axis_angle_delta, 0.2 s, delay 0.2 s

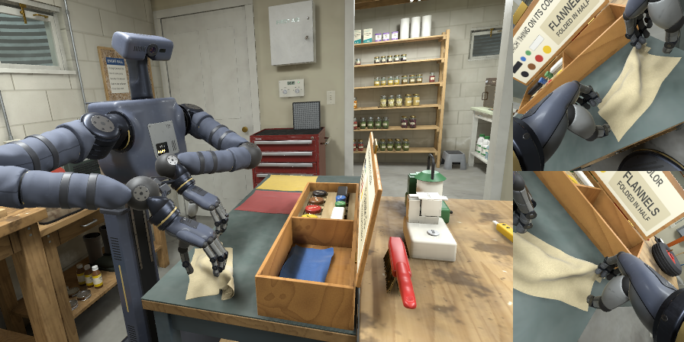R 448 -310 43, 3 0 -100, 91 42 3, 48, tips 15 15 125, 21 78 126, 4 79 125, -12 79 122, -27 81 109. L 355 -147 45, 3 0 -100, -99 -11 -3, 48, tips 15 -15 124, 21 -78 126, 4 -79 125, -13 -79 122, -28 -81 109. Base. Camera 854 -855 432, -41 88 -25, 91 41 -7

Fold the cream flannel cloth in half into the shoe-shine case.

right position: -1.3 -0.3 -1.4; rotation: -0.14 0.64 0.75 1.9; thumb: 0.0 0.0 0.0; index: 0.0 0.1 0.0; middle: 0.0 0.0 0.0; ring: 0.0 0.0 0.0; little: 0.0 -0.1 0.0
left position: -1.1 -0.8 -1.7; rotation: -0.11 0.30 0.95 4.1; gripper: 4.8; index: 0.0 0.0 0.0; middle: 0.0 0.0 0.0; ring: 0.0 0.0 0.0; little: 0.1 0.0 0.0
base: 0.0 0.0 0.0
